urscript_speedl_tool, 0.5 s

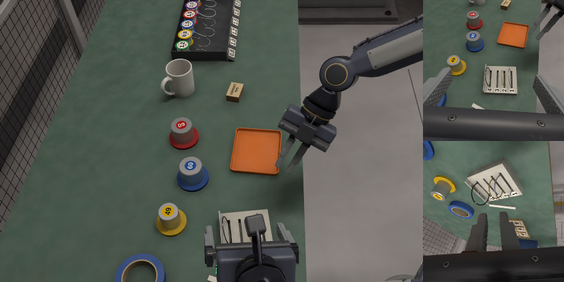R 99 759 537, -48 78 -39, 85 30 -44, 15. L 4 651 325, -11 58 81, 99 10 6, 110. Camera 938, -6 78 63, 100 8 0

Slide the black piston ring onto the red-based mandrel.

speedl(in_tool([-0.042, -0.093, 0.173, -0.30, 0.09, -0.64]), a=5) # right
rq_move(219) # right
speedl(in_tool([0.000, 0.000, 0.000, 0.00, 0.00, 0.00]), a=5) # left
rq_move(0) # left
